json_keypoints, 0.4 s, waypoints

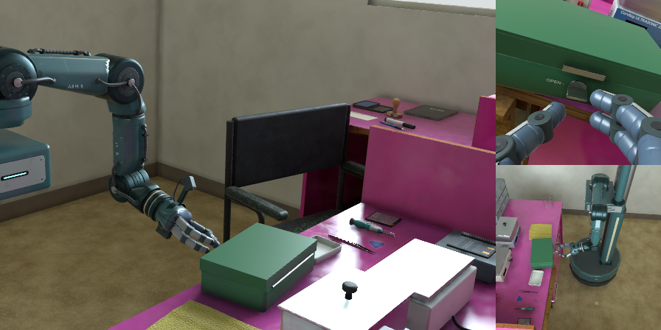R 297 433 41, 95 7 -30, 18 -93 34, 18, tips 0 -17 122, 10 16 123, -10 15 123. Camera 1046 -413 571, -59 75 -31, 77 63 5
{"arm": {"points": [183.0, 424.0, 77.5, 293.8, 450.2, 35.1, 300.5, 415.1, 47.9], "thumb": [0.0, -16.9, 122.3], "index": [9.7, 15.7, 123.4], "middle": [-9.7, 15.2, 123.1]}}

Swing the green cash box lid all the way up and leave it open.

{"arm": {"points": [178.8, 432.2, 65.3, 296.5, 454.5, 44.9, 296.0, 417.0, 36.9], "thumb": [0.0, -16.7, 122.5], "index": [9.7, 16.6, 123.4], "middle": [-9.7, 15.5, 123.2]}}
